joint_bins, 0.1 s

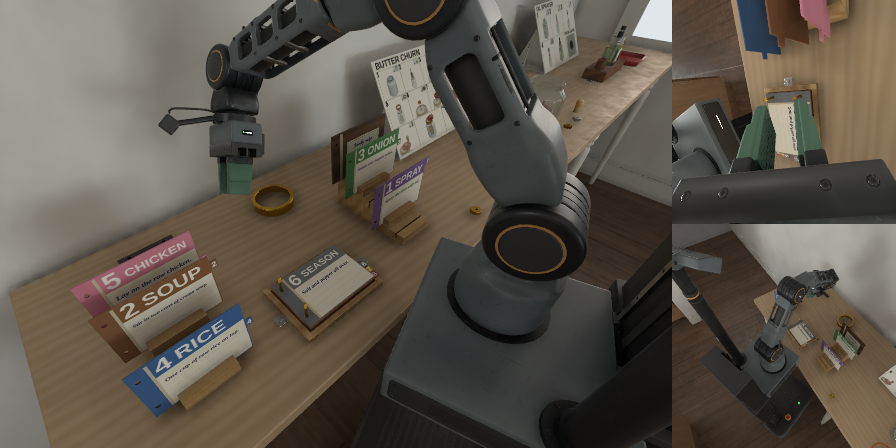R joints 3 30 91 32 79 -82, 512 73 1096, -23 53 -82, 86 -27 -42, 22. Torso joints 575. Base. Camera 134 418 1445, 35 -65 -67, -89 -46 -1

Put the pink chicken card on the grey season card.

119 127 128 131 114 130 58 128 128 128 128
